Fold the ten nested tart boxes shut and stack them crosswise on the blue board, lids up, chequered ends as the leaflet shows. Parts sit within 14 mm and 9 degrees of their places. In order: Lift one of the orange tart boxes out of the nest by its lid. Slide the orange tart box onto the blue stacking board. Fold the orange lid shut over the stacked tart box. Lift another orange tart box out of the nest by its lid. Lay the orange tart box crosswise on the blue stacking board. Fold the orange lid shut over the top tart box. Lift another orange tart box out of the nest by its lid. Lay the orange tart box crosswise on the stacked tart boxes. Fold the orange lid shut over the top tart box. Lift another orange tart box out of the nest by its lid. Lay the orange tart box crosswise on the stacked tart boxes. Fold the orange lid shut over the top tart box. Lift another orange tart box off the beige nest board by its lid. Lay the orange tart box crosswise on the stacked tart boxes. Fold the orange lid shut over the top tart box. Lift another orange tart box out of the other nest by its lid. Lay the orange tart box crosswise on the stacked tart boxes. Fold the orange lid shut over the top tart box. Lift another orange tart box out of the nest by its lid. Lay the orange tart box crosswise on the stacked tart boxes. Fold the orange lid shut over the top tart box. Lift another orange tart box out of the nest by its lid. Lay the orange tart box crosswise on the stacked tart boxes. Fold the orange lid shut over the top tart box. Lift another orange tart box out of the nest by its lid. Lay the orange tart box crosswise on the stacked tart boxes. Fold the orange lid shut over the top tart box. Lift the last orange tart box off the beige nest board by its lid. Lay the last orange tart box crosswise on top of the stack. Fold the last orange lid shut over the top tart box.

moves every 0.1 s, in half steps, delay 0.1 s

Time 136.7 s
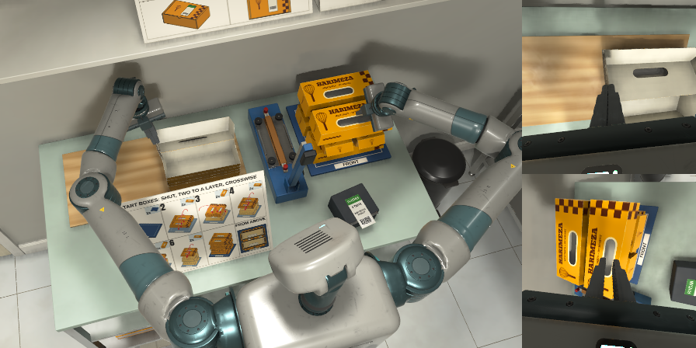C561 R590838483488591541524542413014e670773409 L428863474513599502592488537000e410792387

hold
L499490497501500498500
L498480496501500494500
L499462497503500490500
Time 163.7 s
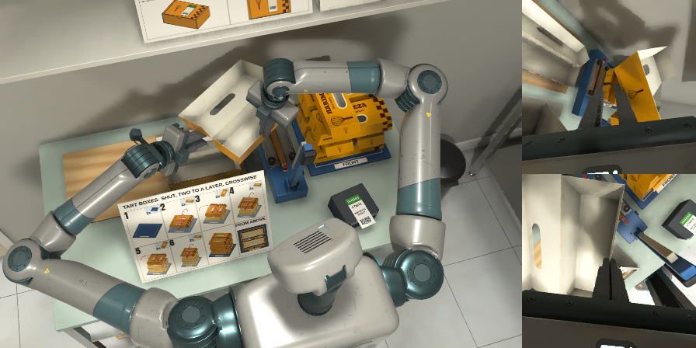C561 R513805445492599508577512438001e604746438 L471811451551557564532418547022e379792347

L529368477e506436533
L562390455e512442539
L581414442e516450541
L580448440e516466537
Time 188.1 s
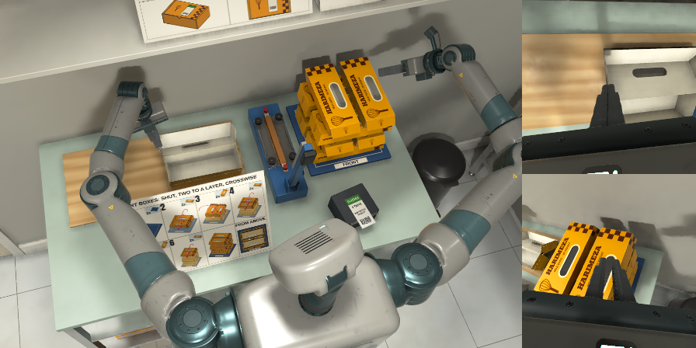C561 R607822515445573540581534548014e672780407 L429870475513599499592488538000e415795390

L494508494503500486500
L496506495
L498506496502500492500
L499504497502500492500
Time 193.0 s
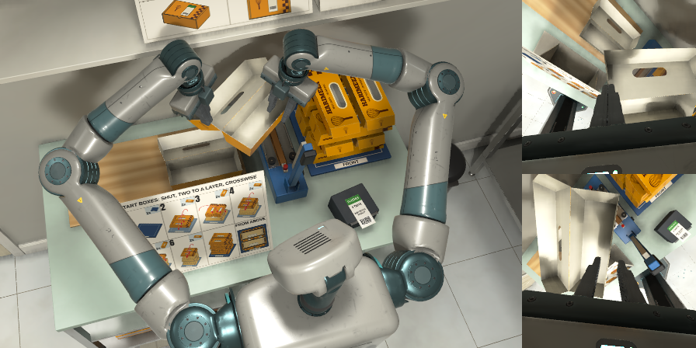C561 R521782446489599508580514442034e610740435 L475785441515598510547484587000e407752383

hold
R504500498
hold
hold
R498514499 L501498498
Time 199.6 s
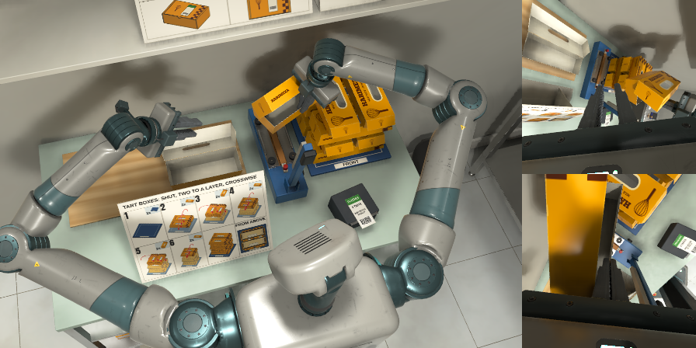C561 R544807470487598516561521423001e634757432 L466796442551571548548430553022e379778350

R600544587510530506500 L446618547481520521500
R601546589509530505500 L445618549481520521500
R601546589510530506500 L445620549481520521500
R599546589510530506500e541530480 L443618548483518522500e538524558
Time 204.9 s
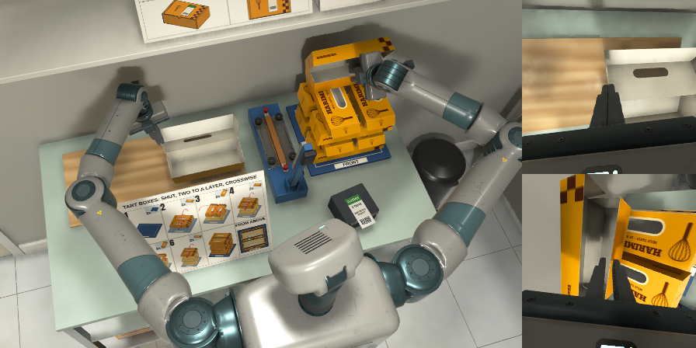C561 R583815506482571568519570431014e667773412 L432865475516598507591483537000e407793385

R506426485537500512500
R500402496526500508500
R495388513514500503500e495470504
R483404550
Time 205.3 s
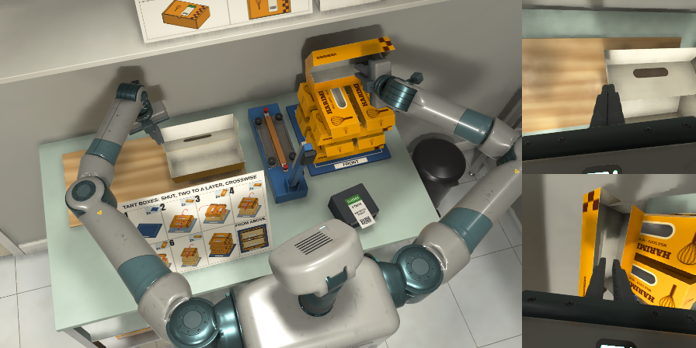C561 R584803505478556580514583446014e671773407 L432865475516598507591483537000e407793385

R474436586
R466468612 L499498497
R464490620e421494570
R471508603e433498557
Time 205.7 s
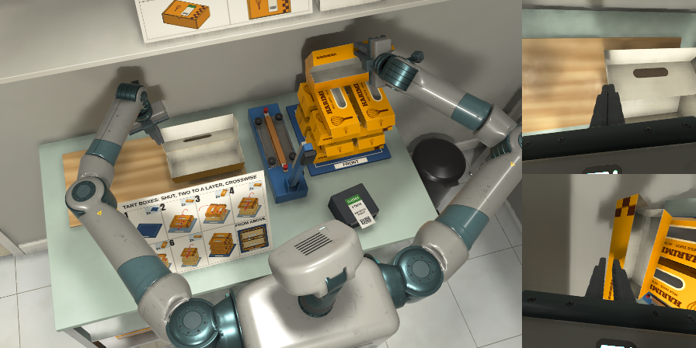C561 R580793519478555581515584447014e662769416 L432865475516598507591483537000e407793385

R479520573e449506542
R493526524
R505530482
R512532454
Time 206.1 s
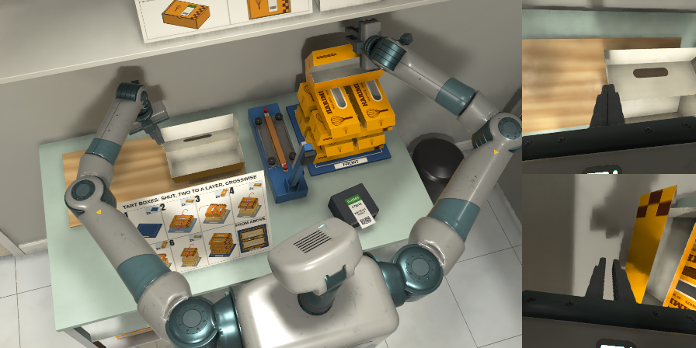C561 R577796530478555581515584447014e658770420 L432865475516598507591483537000e407792385

R515538442
R515546442
R513554445
R511562453e523522481
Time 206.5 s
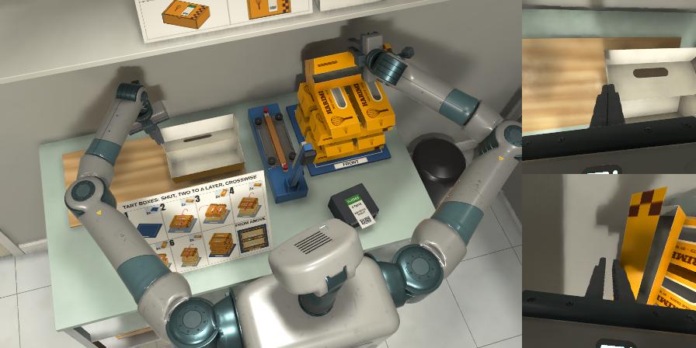C561 R580803521478554581514584448014e663774415 L432865475516598507591483537000e407792385

R508564461
R505560471
R505554480
R503544486
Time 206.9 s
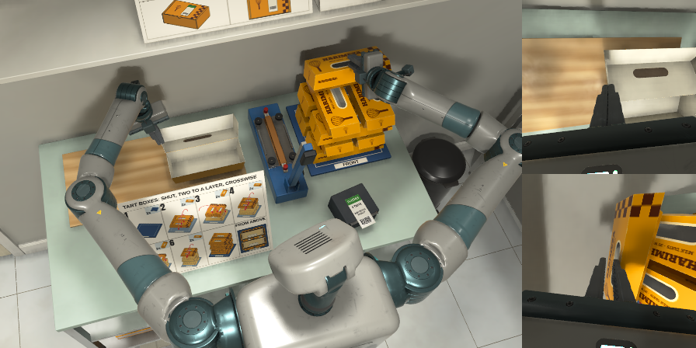C561 R581813516478554581514584448014e666778412 L432865475516598507591483537000e407793385

R500534491
R498520495
R498508495
R500490491
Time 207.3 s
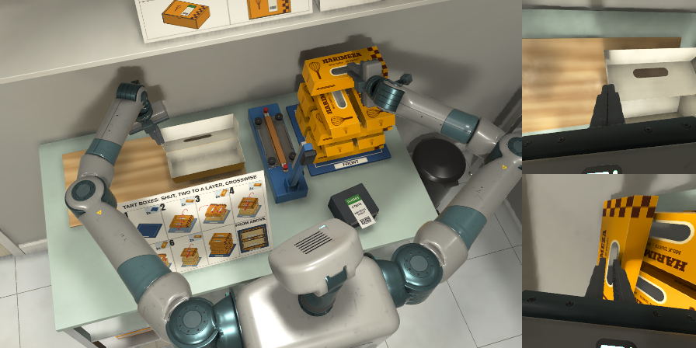C561 R581818515478554581514584448014e667780412 L432865475516598507591483537000e407793385

R502476485
R503456479
R506442473e508474493
R506440473
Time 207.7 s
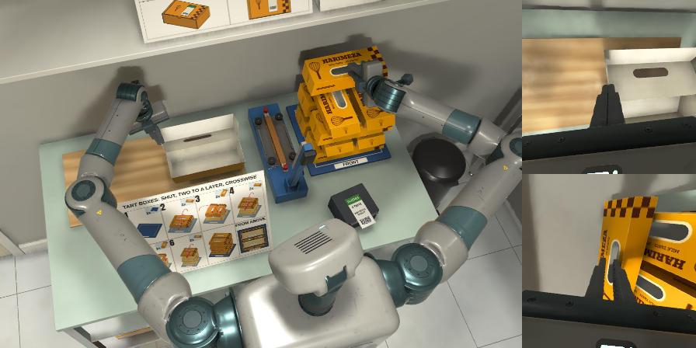C561 R582815513478555581514584447014e668778411 L432865475516598507591483537000e407793385

R504448477
R502466485
hold
R500492496
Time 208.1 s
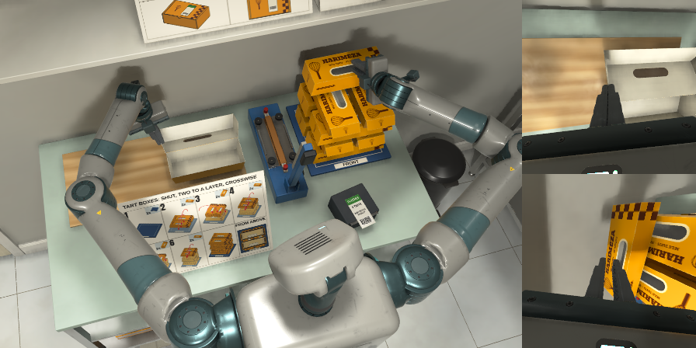C561 R583807510478555581514584447014e669775409 L432865475516598507591483537000e407793385

hold
hold
hold
R492492482494494499520 L500476496
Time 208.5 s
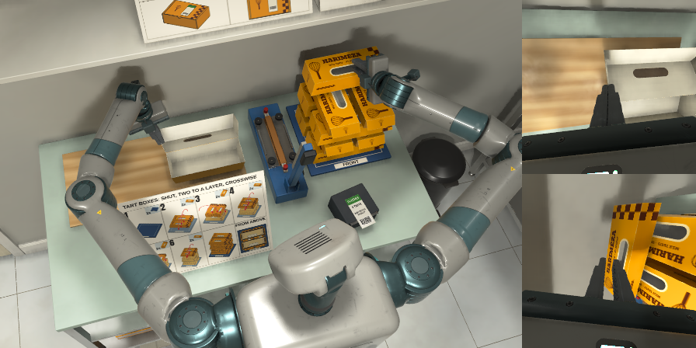C561 R583807510478555581514584447014e670775409 L432865475516598507591483537000e407793385

R484486463489490496500 L507454492498496499500
R474478441479482493500 L530428483501490498500
R468472422474478490500 L556416470504482498500
R462466409467474488500 L576408460505478498500e476462486
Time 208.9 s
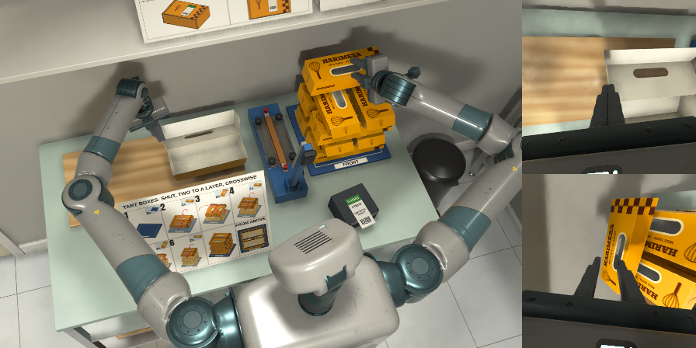C561 R580805503474562574521578441034e670772409 L436856473516598509590482541000e405789384

R457466402465472485500 L586406457504476498500e480456486
R452466402463472484500e471450523 L589406456504474498500e491458492
R448468401464472482500e462448531 L593406458505474496500e496460500
R442470403465472480500e453450538 L592406460505474496500
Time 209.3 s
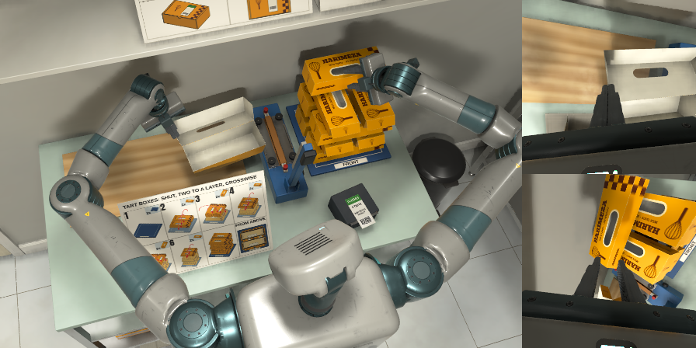C561 R573799487470577556537564432034e667765411 L450841467515598514583480552000e401782381

R436472402466472479500e443450544 L592406460502474497500
R429474402466472479500 L592402463502474497500
R422478403467472477500 L594402464500476496500
R419484404468472475500 L593400465499476497500
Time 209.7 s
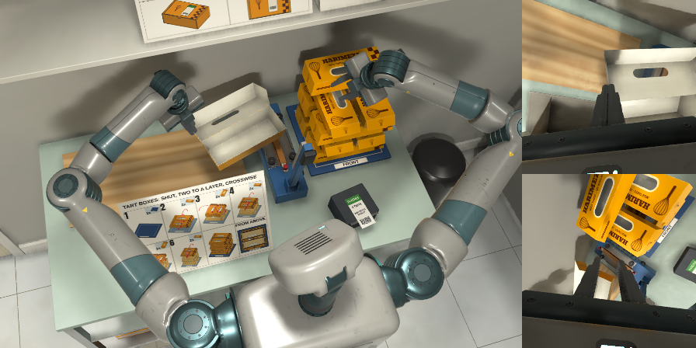C561 R562796472473589536554545429034e657757418 L465826461514597518574478564000e403775383

R415486406470472476500 L593402465497476498500
R412492408471472474500 L592404463495474497500
R413496414473472475500e387460553 L593406461494474499500
R425500425478476478500e397464543 L594410457493474501500
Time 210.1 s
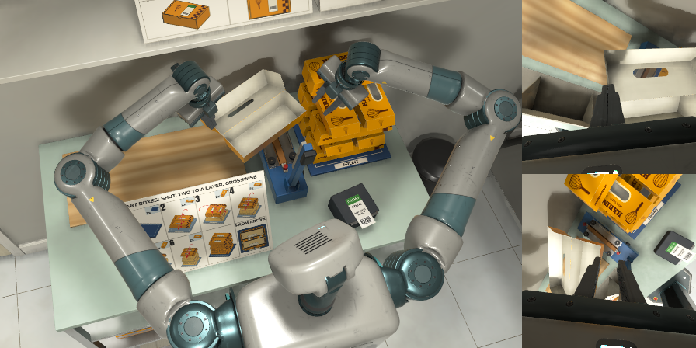C561 R549794458482597518570525433034e641750427 L480810456512598518564479574000e411765389

R441502441483482481500 L590418455493476501500
R466500462 L580434456493480501500
R484500479 L565450463493484501500e549458523
L542470475e533470514
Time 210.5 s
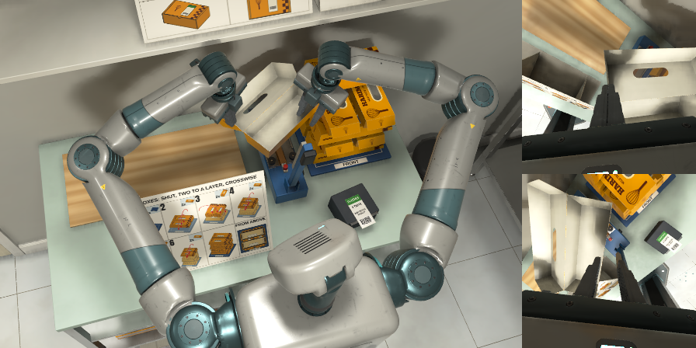C561 R541795451489599510577514438034e631746431 L493799450509598515554483582000e420756394

Le518486508
hold
hold
L498498496
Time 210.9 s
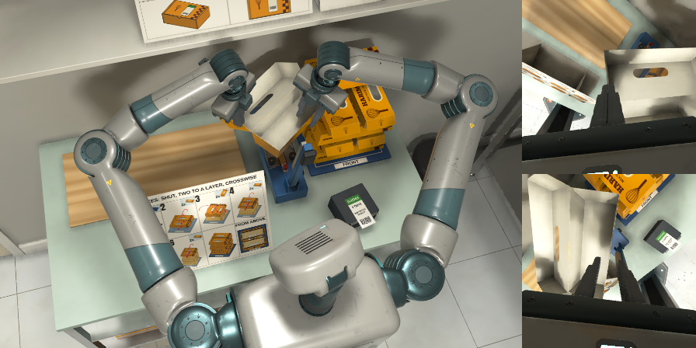C561 R541795450489599509577514438034e631746431 L496797449508599514553484583000e422754395

hold
R499506497498500499500
R497518498497500498500 L500498496500498500500
R495534502496500495500
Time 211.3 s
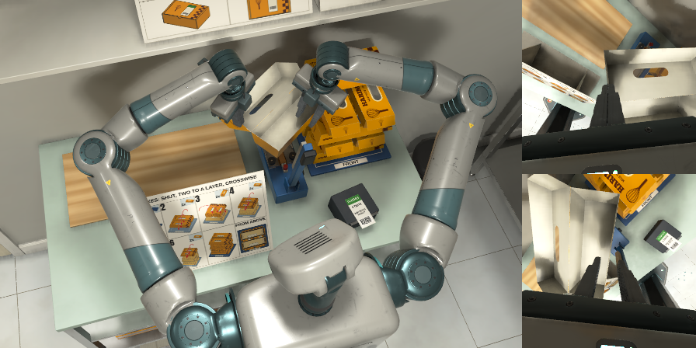C561 R541796450489599508577514438034e630746431 L496797448508599514553484583000e422754394

R492546502
R492550502498500496500
R495546502
R497532501
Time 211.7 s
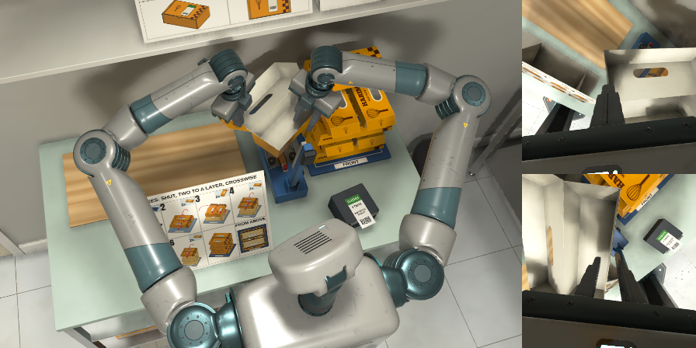C561 R540804451491599507577511437034e628750433 L496797449508599514552484584000e422754395

R499518497
hold
hold
hold
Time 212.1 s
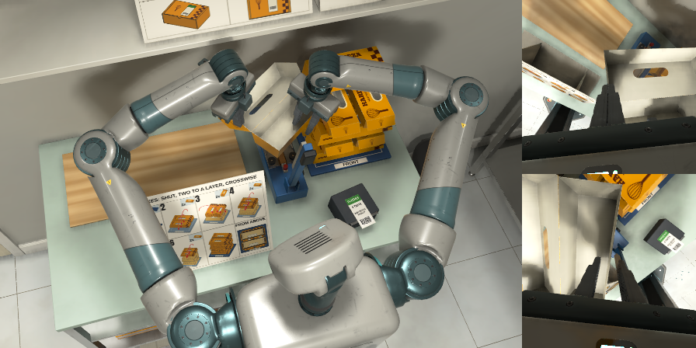C561 R540806451492599507577511437034e628751433 L496797448508599514552484584000e422754395

R499498497500500500466
hold
R499498497
hold
